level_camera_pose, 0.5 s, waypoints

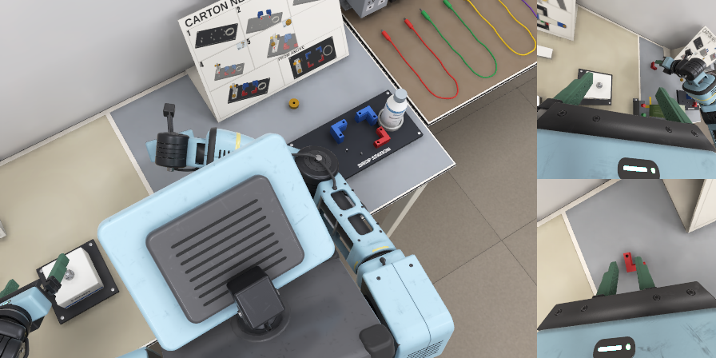R -245 1266 617, -18 85 50, 95 1 32, 30. L -436 1043 232, -3 64 77, 87 -36 33, 110. Base. Camera 1331, 0 93 38, 100 0 0
R439816404482585550595501532030 L391761308497564577587464533110 B500500500

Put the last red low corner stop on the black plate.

R437829409482585550594500533030
